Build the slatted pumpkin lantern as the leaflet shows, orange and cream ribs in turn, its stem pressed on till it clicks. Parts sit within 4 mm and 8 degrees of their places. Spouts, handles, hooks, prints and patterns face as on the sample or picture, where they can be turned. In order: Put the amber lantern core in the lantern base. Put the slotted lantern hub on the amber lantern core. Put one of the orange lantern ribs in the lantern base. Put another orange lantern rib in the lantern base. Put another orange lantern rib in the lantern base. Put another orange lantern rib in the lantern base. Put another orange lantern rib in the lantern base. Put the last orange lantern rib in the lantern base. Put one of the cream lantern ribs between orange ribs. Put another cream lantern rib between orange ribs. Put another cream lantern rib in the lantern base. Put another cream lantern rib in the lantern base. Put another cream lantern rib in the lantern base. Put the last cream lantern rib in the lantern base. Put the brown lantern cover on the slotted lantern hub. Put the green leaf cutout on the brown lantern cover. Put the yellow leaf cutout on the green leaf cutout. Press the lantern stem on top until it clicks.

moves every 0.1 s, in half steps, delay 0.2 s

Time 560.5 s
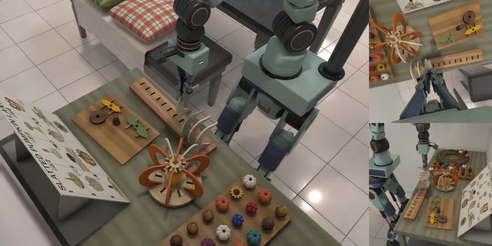C552 R506674416499600499429500570004e571563458

R501474423500462500500
R501492423500462500500
R501500423500462500500
R501502423498460499500
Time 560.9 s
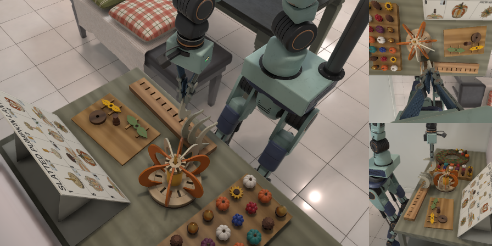C552 R506662401500600500413500549004e569564455

R500502425497462501500e458518476
R500500427499464502500
R500500427500462500500
R501504423498462499500
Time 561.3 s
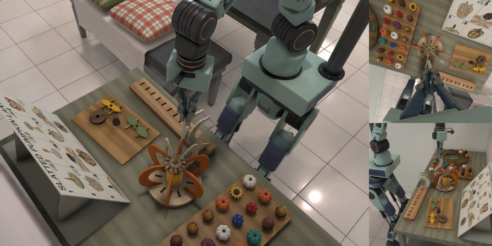C552 R507662384500600500402500521004e560567449

R501506423497462501500
R500512425497462501500
R500520427500462500500
R501534438500470500500
